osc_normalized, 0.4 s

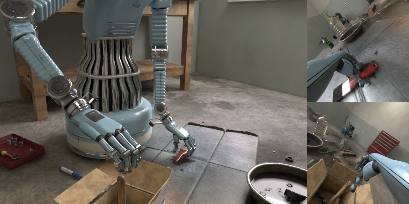R 690 -324 324, 8 9 -99, 95 29 10, 62, tips 16 49 128, 25 128 128, 6 128 127, -11 129 122, -28 131 107. L 369 201 33, -12 -4 -99, -91 -40 13, 46, tips 16 -57 128, 25 -119 127, 7 -119 127, -11 -120 123, -28 -124 106. Camera 1212 -610 682, -76 57 -31, 60 80 1

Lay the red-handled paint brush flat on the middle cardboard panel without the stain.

[0.000, 0.000, 0.000, 0.000, 0.000, 0.000, -0.15, 0.000, 0.000, 0.000, 0.000, 0.000, 0.000, 0.000, 0.000, 0.000, 0.000, 0.000, 0.000, 0.000, 0.000, 0.000, 0.004, -0.003, -0.066, 0.000, 0.000, 0.000, 0.46, 0.001, -0.038, -0.004, 0.000, 0.037, -0.002, 0.000, 0.036, 0.000, 0.000, 0.036, 0.000, 0.000, 0.032, 0.000]
